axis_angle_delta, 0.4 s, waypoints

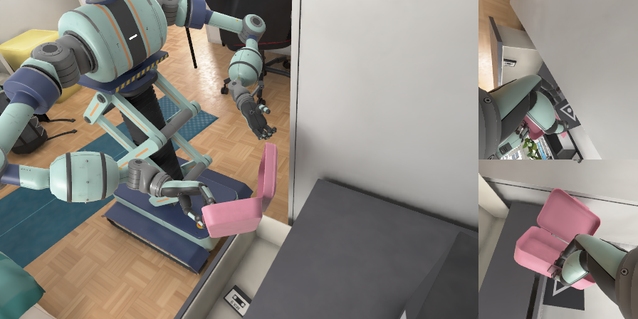R 579 -324 759, 79 -45 -41, 56 81 19, 0, tips 15 37 124, 21 47 125, 4 51 125, -13 53 121. L 565 45 803, 71 -50 50, -40 29 87, 44, tips 15 -17 124, 21 -76 125, 4 -76 125, -12 -77 121. Camera 923 -615 1385, -43 57 -70, 85 51 -10

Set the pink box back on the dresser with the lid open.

right position: 1.9 2.0 3.4; rotation: 0.76 0.34 -0.56 25.1; gripper: 0.0; thumb: 0.8 3.6 -2.0; index: -0.3 -2.3 -1.2; middle: 0.1 -0.5 -0.2; ring: 0.2 -0.9 -0.5
left position: 0.0 0.0 0.0; gripper: 4.4; thumb: 0.0 0.0 0.0; index: 0.0 0.1 0.0; middle: 0.0 0.0 0.0; ring: 0.0 0.0 0.0
